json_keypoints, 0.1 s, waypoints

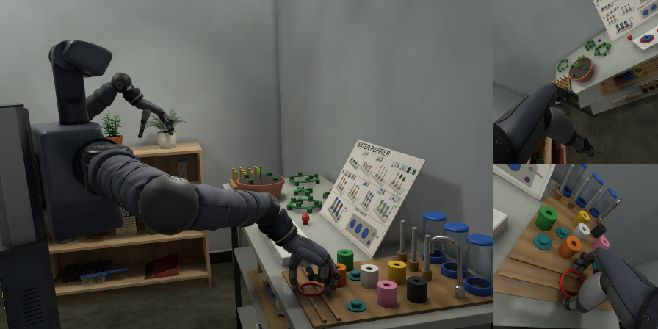R 434 -476 24, 0 0 -100, 80 -60 0, 55, tips 15 9 125, 24 78 125, 6 79 125, -10 41 66, -21 39 59. L 403 378 313, 0 0 -100, -98 18 0, 96, tips 15 12 123, 21 -106 124, 4 -106 125, -13 -107 122, -28 -104 102. Base. Camera -161 -1180 502, 51 83 -20, 84 -53 -5
{"right": {"points": [433.8, -475.9, 144.1, 404.1, -453.1, 24.0, 463.8, -498.4, 24.1], "thumb": [15.4, 8.8, 124.6], "index": [24.0, 78.5, 125.4], "middle": [6.0, 79.1, 125.4], "ring": [-9.8, 40.6, 66.4], "little": [-21.1, 39.2, 59.3]}, "left": {"points": [403.3, 378.0, 433.2, 346.4, 388.6, 313.1, 460.6, 368.0, 313.2], "thumb": [15.1, 12.0, 123.1], "index": [21.1, -105.7, 124.2], "middle": [4.0, -106.2, 125.3], "ring": [-12.5, -106.9, 121.5], "little": [-28.1, -104.4, 102.2]}, "base": [0.0, 0.0, 0.000]}

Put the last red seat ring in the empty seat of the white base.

{"right": {"points": [434.0, -474.4, 155.2, 410.3, -456.1, 35.2, 458.1, -492.4, 35.3], "thumb": [15.6, 20.1, 123.5], "index": [23.7, 74.9, 124.4], "middle": [6.3, 75.5, 124.4], "ring": [-9.8, 40.6, 63.4], "little": [-21.1, 39.2, 57.3]}, "left": {"points": [403.4, 378.2, 433.0, 346.4, 388.3, 313.0, 460.6, 368.0, 313.0]}, "base": [0.0, 0.0, 0.001]}
